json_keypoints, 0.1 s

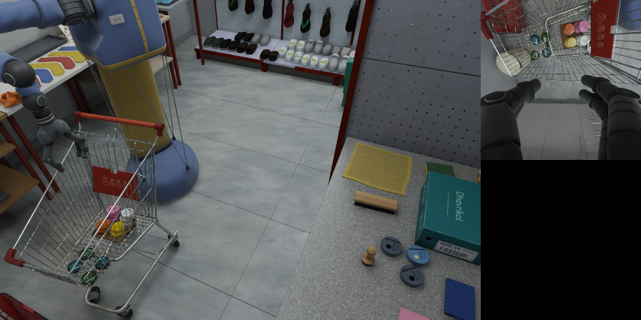R 694 -556 1031, 16 4 -99, -37 93 -3, 73, tips 0 -48 177, 15 47 178, -15 47 178. Base. Camera 1867 -570 1893, -59 42 -69, 61 79 -5
{"arm": {"points": [675.2, -560.6, 1149.7, 711.7, -599.3, 1032.6, 677.1, -513.4, 1030.1], "thumb": [0.0, -48.4, 176.6], "index": [15.2, 46.6, 178.3], "middle": [-15.2, 46.7, 178.1]}, "base": [0.0, 0.0, 0.000]}

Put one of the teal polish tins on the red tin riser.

{"arm": {"points": [689.5, -592.5, 1099.5, 732.2, -629.9, 984.0, 688.0, -548.1, 978.6], "thumb": [0.0, -48.9, 176.6], "index": [15.2, 46.8, 178.3], "middle": [-15.2, 47.0, 178.2]}, "base": [-0.1, -0.1, -0.001]}
